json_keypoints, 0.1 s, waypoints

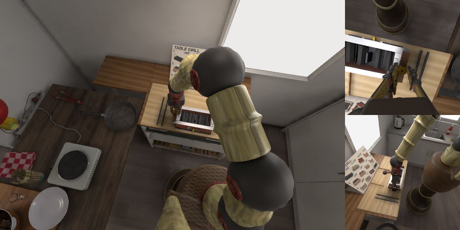R 442 352 146, 0 0 -100, -42 91 0, 25. Base. Camera 33 219 1045, 38 14 -91, 36 -93 0
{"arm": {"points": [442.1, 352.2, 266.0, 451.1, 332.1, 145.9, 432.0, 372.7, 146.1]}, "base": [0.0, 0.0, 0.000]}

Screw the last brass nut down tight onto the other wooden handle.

{"arm": {"points": [441.8, 352.5, 260.3, 443.5, 342.3, 140.3, 438.9, 363.1, 140.3]}, "base": [0.3, 0.5, 0.000]}
